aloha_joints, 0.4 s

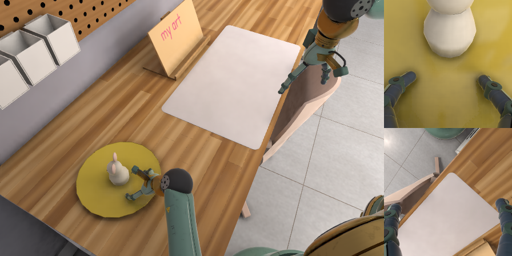R joints 110 20 -86 102 105 -96 -7, 358 8 287, 0 0 -100, 0 100 0, 83, tips 0 -50 96, 0 49 97. L joints -1 34 -1 106 -5 -70 150, 383 377 13, 50 51 -70, 71 -70 0, 57, tips 0 34 97, 0 -34 97. Torso joints 335. Camera 73 347 627, 57 -21 -79, -31 -95 3
[-0.022, 0.586, -0.022, 1.849, -0.094, -1.229, 2.624, 0.69, 0.000, 0.034, 0.097, 0.000, -0.034, 0.097, 1.916, 0.352, -1.493, 1.780, 1.833, -1.681, -0.121, 1.00, 0.000, -0.050, 0.096, 0.000, 0.049, 0.097, 0.335]

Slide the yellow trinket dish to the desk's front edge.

[-0.112, 0.474, -0.023, 1.990, -0.206, -1.298, 2.616, 0.72, 0.000, 0.036, 0.097, 0.000, -0.034, 0.097, 1.917, 0.352, -1.492, 1.779, 1.834, -1.682, -0.121, 1.00, 0.000, -0.049, 0.096, 0.000, 0.049, 0.097, 0.334]
